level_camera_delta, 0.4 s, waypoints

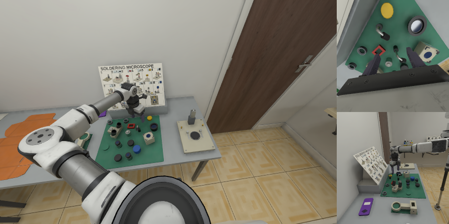R -200 558 487, 1 100 0, 88 -1 -48, 72. Base. Camera 673, 0 72 70, 100 0 0

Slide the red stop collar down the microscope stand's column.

R433515513500449500500 B500500500
